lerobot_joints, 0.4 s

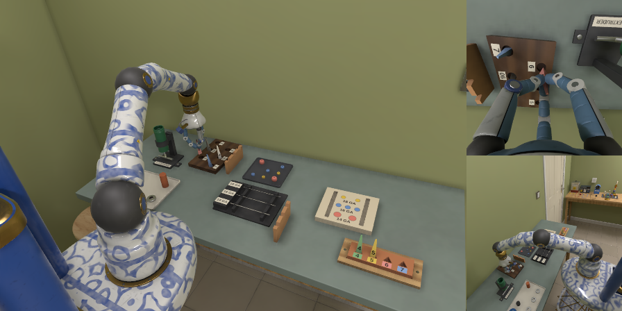R joints -34 58 -22 64 21 62 -53, 611 231 893, 0 0 -100, 43 90 -1, 0, tips 0 -6 146, 8 4 146, -8 5 146. Torso joints 560. Base. Camera -256 -523 1589, 69 47 -56, 51 -86 -10
{"j1.pos": -33.9, "j2.pos": 58.2, "j3.pos": -21.8, "j4.pos": 63.8, "j5.pos": 20.8, "j6.pos": 61.8, "j7.pos": -52.5, "grip.pos": 0, "thumb_x.pos": 0.0, "thumb_y.pos": -6.4, "thumb_z.pos": 146.2, "index_x.pos": 8.0, "index_y.pos": 4.4, "index_z.pos": 146.0, "middle_x.pos": -8.1, "middle_y.pos": 4.5, "middle_z.pos": 146.2, "t1.pos": 559.8, "forward.pos": 0.0, "left.pos": 0.0, "turn_left.pos": 0.0}

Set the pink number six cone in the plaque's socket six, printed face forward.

{"j1.pos": -33.6, "j2.pos": 54.3, "j3.pos": -22.2, "j4.pos": 65.4, "j5.pos": 19.7, "j6.pos": 64.1, "j7.pos": -52.7, "grip.pos": 0, "thumb_x.pos": 0.0, "thumb_y.pos": 1.0, "thumb_z.pos": 141.8, "index_x.pos": -2.2, "index_y.pos": -0.8, "index_z.pos": 139.9, "middle_x.pos": 2.1, "middle_y.pos": -1.6, "middle_z.pos": 139.9, "t1.pos": 559.9, "forward.pos": -0.1, "left.pos": 0.1, "turn_left.pos": 0.0}
